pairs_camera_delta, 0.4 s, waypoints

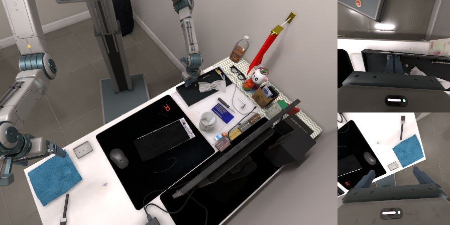R -421 154 610, -6 46 89, -97 18 -16, 110. L 127 -185 1164, -6 46 89, 84 -45 29, 3. Camera 1720, 6 -46 -89

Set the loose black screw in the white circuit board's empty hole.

R: position x=+0 y=+0 z=+0 rotation rx=+0.0 ry=+0.1 rz=+0.0 | L: position x=+0 y=+0 z=+1 rotation rx=+0.1 ry=+0.0 rz=+0.0 grip=+11
